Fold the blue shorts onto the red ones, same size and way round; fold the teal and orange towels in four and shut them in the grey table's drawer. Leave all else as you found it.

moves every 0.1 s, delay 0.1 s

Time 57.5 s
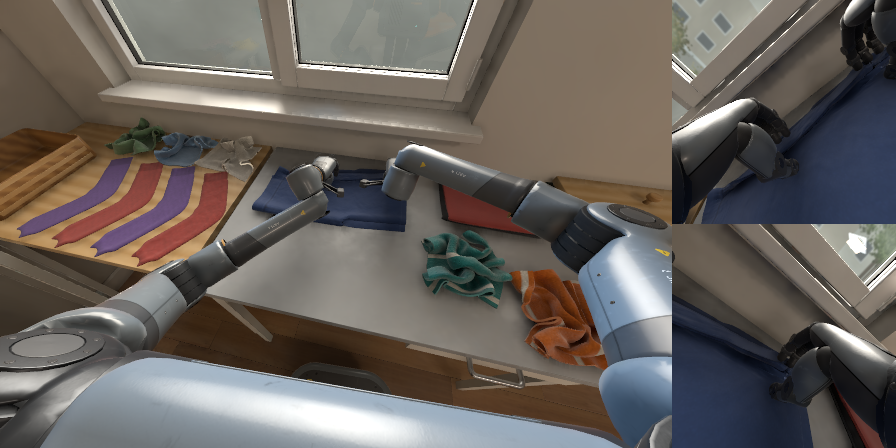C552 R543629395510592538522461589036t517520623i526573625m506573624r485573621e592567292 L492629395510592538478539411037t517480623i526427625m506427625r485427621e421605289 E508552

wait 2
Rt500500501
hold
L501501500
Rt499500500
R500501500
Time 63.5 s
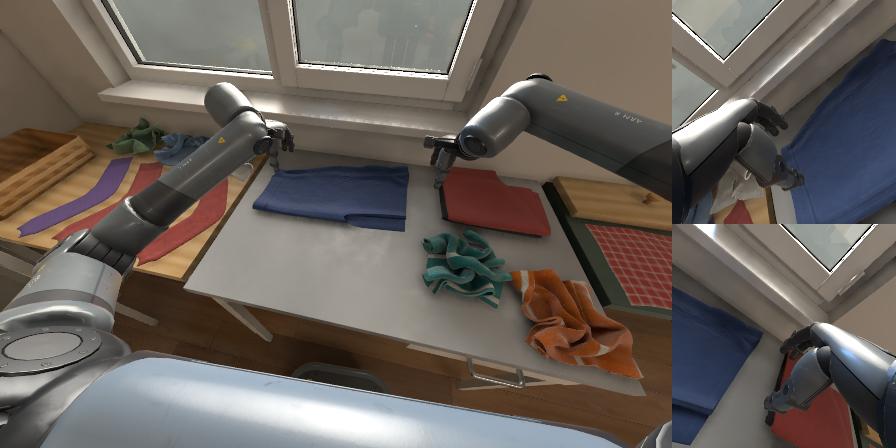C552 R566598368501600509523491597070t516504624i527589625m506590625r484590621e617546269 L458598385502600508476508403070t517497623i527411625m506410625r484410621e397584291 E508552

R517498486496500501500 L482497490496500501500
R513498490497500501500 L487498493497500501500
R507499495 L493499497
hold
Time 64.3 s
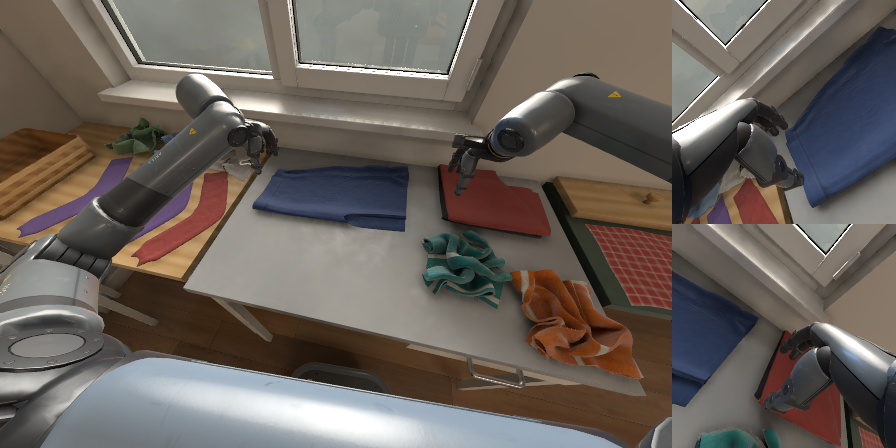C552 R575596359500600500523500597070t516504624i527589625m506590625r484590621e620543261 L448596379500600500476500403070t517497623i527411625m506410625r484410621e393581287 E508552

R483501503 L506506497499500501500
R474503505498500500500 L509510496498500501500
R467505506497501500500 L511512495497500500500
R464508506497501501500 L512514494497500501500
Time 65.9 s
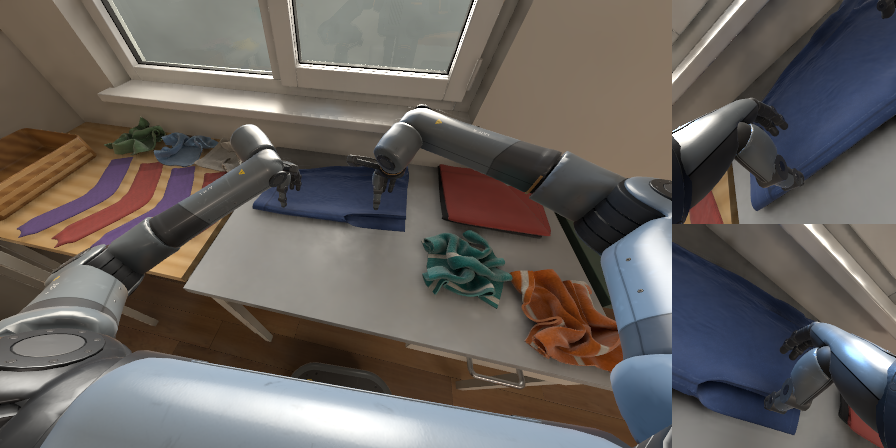C552 R528621367497599486524514596070t516504624i527589625m506590625r484590621e593558293 L461623372497599486477486404070t517497623i527411625m506410625r484410621e400591287 E508552

R493514501 L501509499
R497507501 L501504499
hold
R500500499
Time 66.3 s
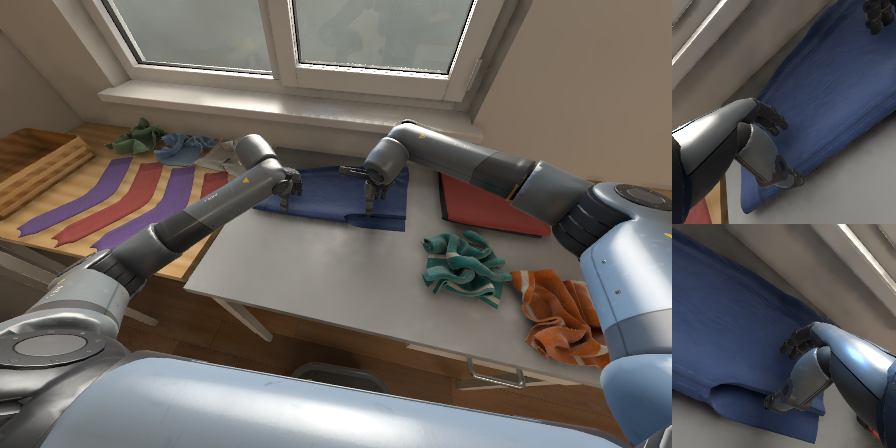C552 R525627367497599487524514596070t516504624i527589625m506590625r484590621e590561295 L461627372497599487477486404070t517497623i527411625m506410625r484410621e400592286 E508552

hold
hold
L499500500
hold
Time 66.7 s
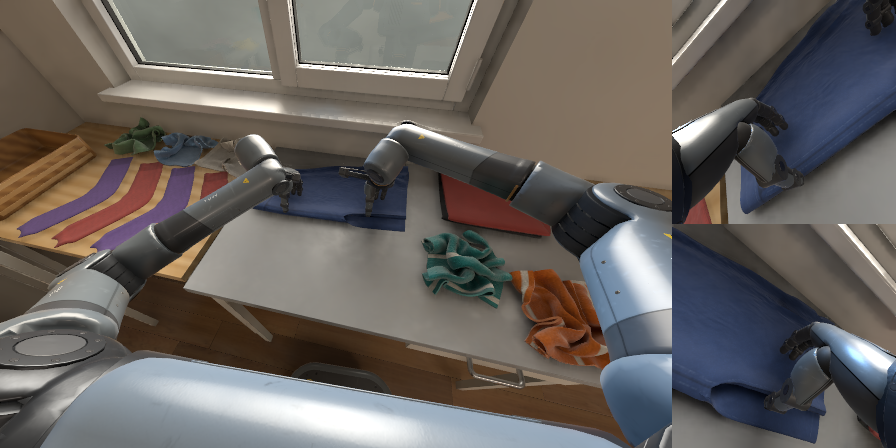C552 R525628367497599487524514596070t516504624i527589625m506590625r484590621e590561295 L462627372497599487477486404070t517497623i527411625m506410625r484410621e400592286 E508552

R500500500 L500501500
R500501500
L500501500
hold
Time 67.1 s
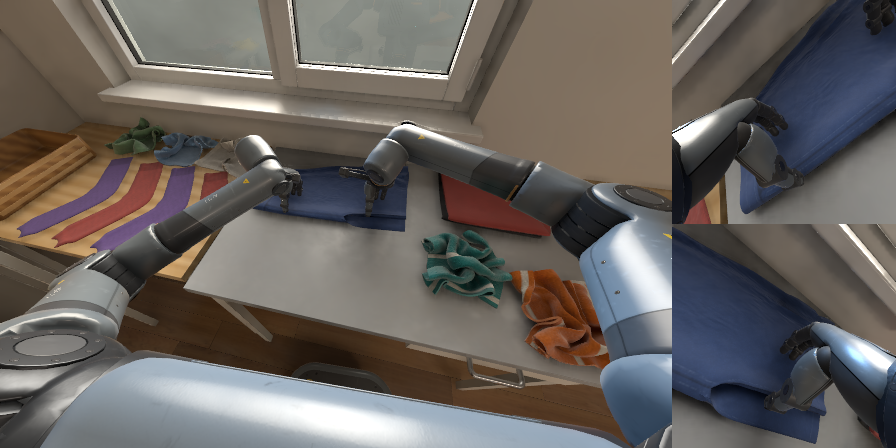C552 R525628367497599487524514596070t516504624i527589625m506590625r484590621e590561295 L461628372497599487477486404070t517497623i527411625m506410625r484410621e400592286 E508552

R500501499 L500501499
hold
L500501500
hold
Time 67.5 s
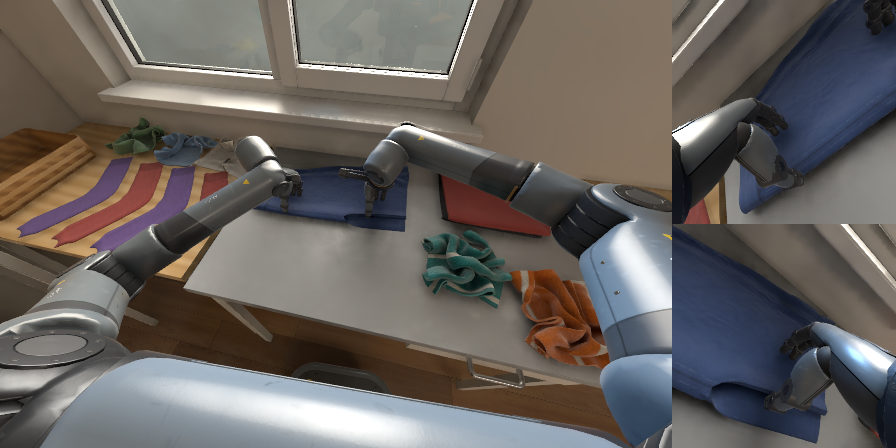C552 R525628367497599487524514596070t516504624i527589625m506590625r484590621e590561295 L461628371497599487477486404070t517497623i527411625m506410625r484410621e400592286 E508552

R500501500 L500501500
hold
R500501500 L500501499
hold
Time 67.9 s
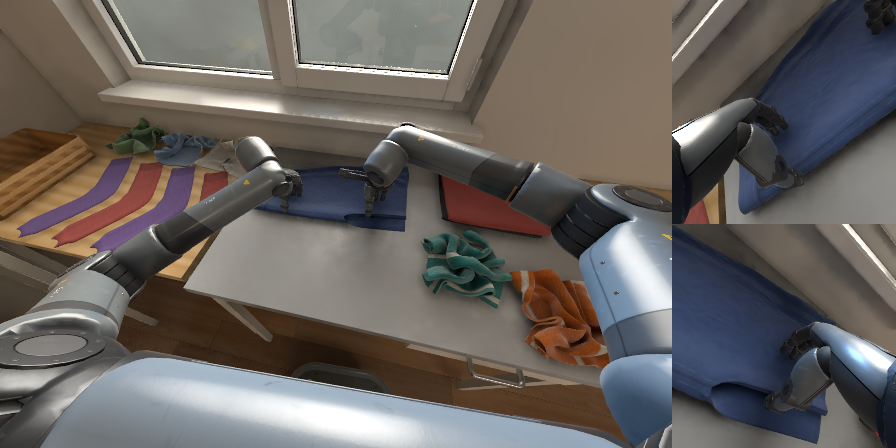C552 R525629367497599487524514596070t516504624i527589625m506590625r484590621e590562295 L461628372497599487477486404070t517497623i527411625m506410625r484410621e400593286 E508552

R500501500 L500501500
L500501500
hold
hold
R500500499
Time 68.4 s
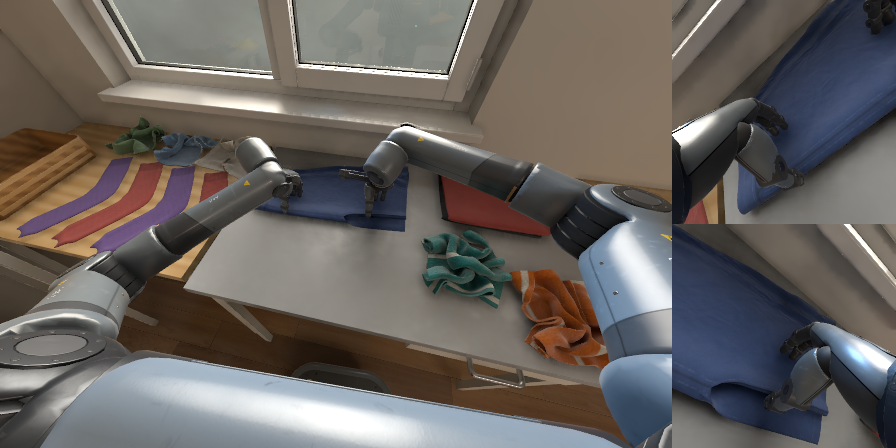C552 R525629367497599487524514596070t516504624i527589625m506590625r484590621e590562295 L461629371497599487477486404070t517497623i527411625m506410625r484410621e400593286 E508552

R500500498 L500500498500501500500
R500501497 L499501497
R499501496 L498501496
R498501495 L499501494
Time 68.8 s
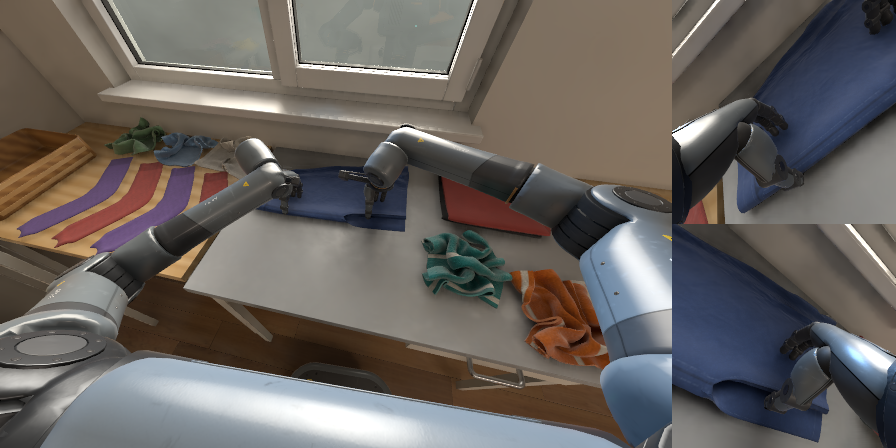C552 R525629366497599487524514596070t516504624i527589625m506590625r484590621e590562294 L461629371496599487476486404070t517497623i527411625m506410625r484410621e399593285 E508552

R498501494 L499500493
R499500493 L498500493
R499500493 L498501494
R498501493 L498501494
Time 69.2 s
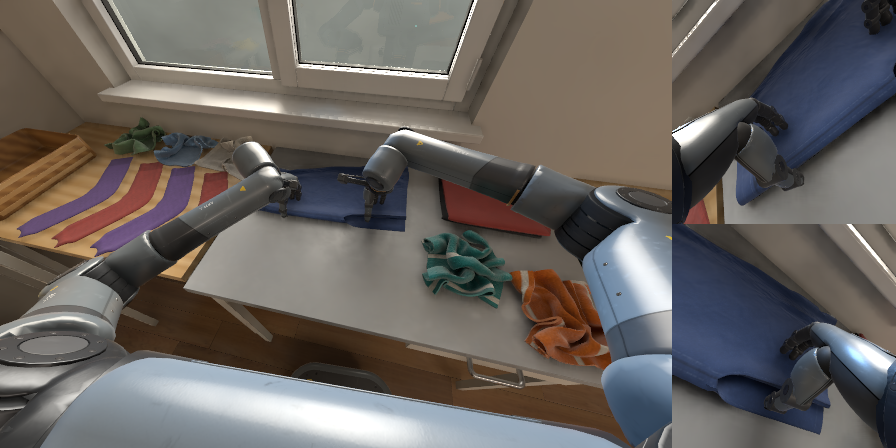C552 R524629363497599487524514596070t516504624i527589625m506590625r484590621e591562294 L460630368497599487476486404070t517497623i527410625m506410625r484410621e398593283 E508552

hold
hold
L500501499
hold
hold
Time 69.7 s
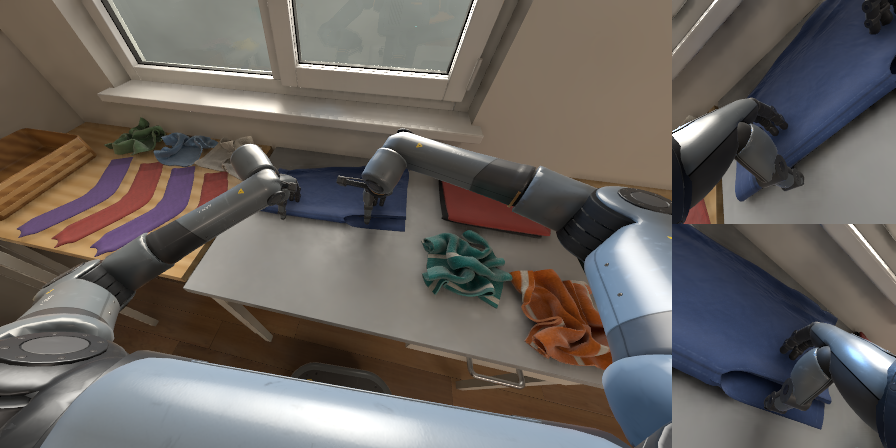C552 R523630362497599487524514596070t516504624i527590625m506590625r484590621e591562294 L460630367496599487476486404070t517497623i527410625m506409625r484410621e397593282 E508552

L500500500
R500501500499500500500 L500501500m500501500
L500501500499499500500
R500501499m500499499
R500502499 L500501499
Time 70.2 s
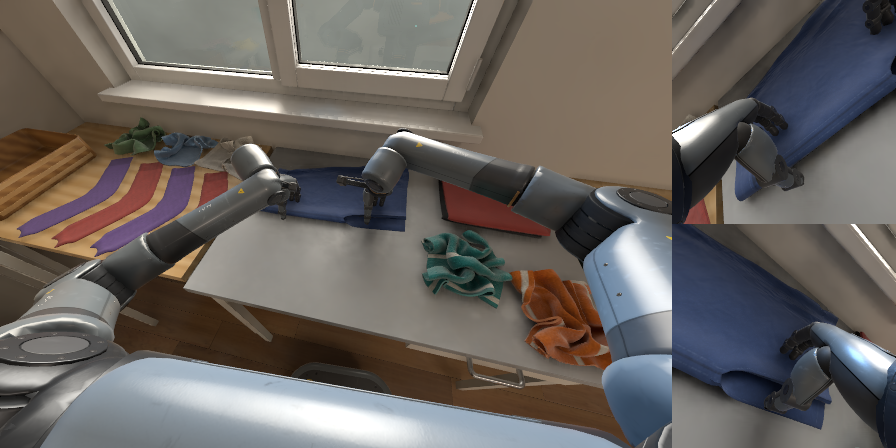C552 R523630362497599486524514596070t516504624i527590625m506590625r484590621e591562294 L460630367497599486476486404070t517497623i527410625m506409625r484410621e397593282 E508552

R500501498 L499501498
R499500497 L499501497
R499501496 L499501496m500502499
R499501496 L499500495
